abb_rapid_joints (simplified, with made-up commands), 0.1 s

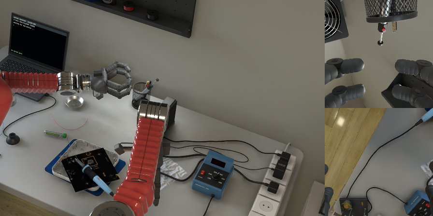R joints 113 5 -86 79 99 -96 -15, 541 63 236, 0 0 -100, 0 100 0, 126, tips 18 -74 147, 18 74 147, -18 74 147, -18 -74 147. L joints -18 57 22 93 28 19 -65, 555 625 146, 100 -1 9, 0 99 14, 35, tips 18 26 131, 18 -25 130, -18 -25 131, -18 25 131. Torso joints 236. Camera 360 -904 1351, 15 74 -65, 99 -13 9
T_ROB_R: MoveAbsJ [113.3,4.9,-86.3,79.3,99.2,-96.4,-14.8], v10, fine, tool0;
T_ROB_R: g_MoveTo 126.1;
T_ROB_R: Set_thumb [18.4,-73.8,146.7];
T_ROB_R: Set_index [18.4,73.6,146.7];
T_ROB_R: Set_middle [-18.4,73.6,146.7];
T_ROB_R: Set_ring [-18.4,-73.6,146.7];
T_ROB_L: MoveAbsJ [-18.0,57.3,22.5,92.7,28.1,18.8,-65.5], v10, fine, tool0;
T_ROB_L: g_MoveTo 34.6;
T_ROB_L: Set_thumb [18.4,25.5,130.6];
T_ROB_L: Set_index [18.4,-25.1,130.5];
T_ROB_L: Set_middle [-18.4,-24.8,130.9];
T_ROB_L: Set_ring [-18.4,24.9,130.7];
Set_torso [235.6];

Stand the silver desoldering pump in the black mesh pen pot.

T_ROB_R: MoveAbsJ [113.3,4.9,-86.3,79.3,99.1,-96.3,-14.7], v10, fine, tool0;
T_ROB_L: MoveAbsJ [-29.0,56.2,32.0,98.3,29.5,19.2,-65.1], v500, fine, tool0;
T_ROB_L: g_MoveTo 54.3;
T_ROB_L: Set_thumb [18.4,36.5,135.6];
T_ROB_L: Set_index [18.4,-36.0,135.5];
T_ROB_L: Set_middle [-18.4,-35.8,135.9];
T_ROB_L: Set_ring [-18.4,35.9,135.7];
